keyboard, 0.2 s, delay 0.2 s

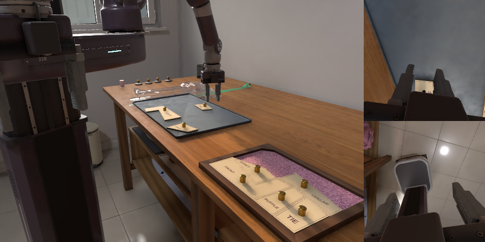R -194 104 347, 0 100 0, -62 0 -78, 94. L 127 303 1121, 1 100 -1, -99 1 -11, 36. Base. Camera 380, -1 34 94, 100 3 0

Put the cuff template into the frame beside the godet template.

L> a8 f8 w31 q5
